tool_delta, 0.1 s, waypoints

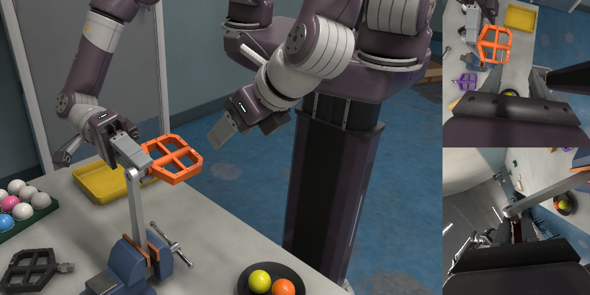R -125 360 542, 69 19 -69, 1 96 27, 23. L 18 300 562, -45 77 46, 72 0 70, 55. Base. Camera 614, 1 51 86, 100 -1 0

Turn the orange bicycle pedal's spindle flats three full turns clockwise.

R501502500548491506477 L500500500499501500500 B500500500
